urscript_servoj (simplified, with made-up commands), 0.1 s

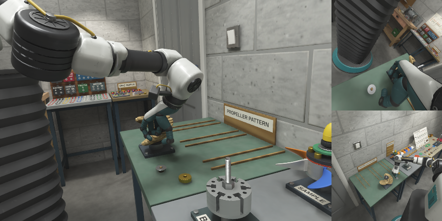R joints -4 55 87 92 -87 -94, 302 -440 79, -2 -1 -100, 2 100 -1, 27, tips 16 18 107, 16 76 107, 6 44 74, -10 40 66, -22 39 59. Torso joints 460. Base. Camera -148 -867 322, 74 63 -22, 64 -77 -7
servoj([-0.0763, 0.9642, 1.5250, 1.6030, -1.5128, -1.6334])
rq_move(184)
set_thumb([0.016, 0.018, 0.107])
set_index([0.016, 0.076, 0.107])
set_middle([0.006, 0.044, 0.074])
set_ring([-0.010, 0.040, 0.066])
set_little([-0.022, 0.039, 0.059])
set_torso([0.460])
set_base([0.000, 0.000, 0.0000])

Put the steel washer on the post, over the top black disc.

servoj([-0.0494, 0.8823, 1.3607, 1.5379, -1.5053, -1.7752])
rq_move(190)
set_thumb([0.016, 0.020, 0.106])
set_index([0.016, 0.073, 0.107])
set_middle([0.006, 0.043, 0.074])
set_little([-0.021, 0.039, 0.058])
set_base([0.000, 0.000, -0.0004])
